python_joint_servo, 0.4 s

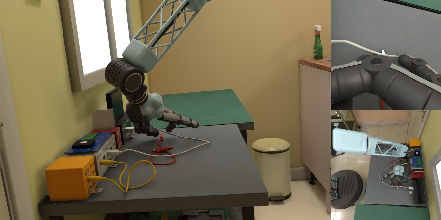R joints 23 84 26 55 -67 81 -144, 779 -317 837, -40 -55 -73, -91 34 24, 24, tips 0 -17 176, 30 -54 61, 0 30 178, -30 121 160. Torso joints 677. Camera 1006 782 1126, -22 -96 -20, -97 24 -10
arm.servo_j([0.400, 1.469, 0.445, 0.967, -1.163, 1.405, -2.519])
arm.gripper.move(0.024)
arm.move_thumb(0.000, -0.017, 0.176)
arm.move_index(0.030, -0.054, 0.061)
arm.move_middle(0.000, 0.030, 0.178)
arm.move_ring(-0.030, 0.121, 0.160)
torso.move(0.677)

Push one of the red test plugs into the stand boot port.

arm.servo_j([0.366, 1.505, 0.447, 0.878, -1.145, 1.461, -2.572])
arm.move_thumb(0.000, -0.017, 0.175)
arm.move_index(0.030, -0.053, 0.060)
arm.move_middle(0.000, 0.031, 0.178)
